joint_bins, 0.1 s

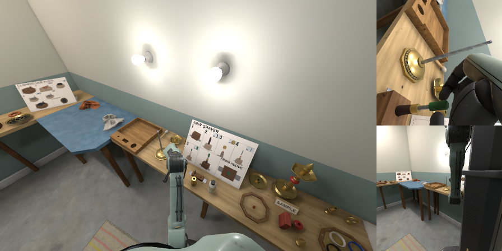R joints 46 6 128 7 -83 -46, 461 -368 126, 4 -51 -86, 99 -11 11, 12, tips 22 33 129, 24 76 130, 8 53 79, -14 50 70. Torso joints 594. Base. Head -48 40. Camera 87 -63 784, 51 -57 -64, -74 -67 0

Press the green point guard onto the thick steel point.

128 128 128 128 128 128 29 127 129 128 128 128 128 128 128 131 128 128 130 128 128 128 128 128 128
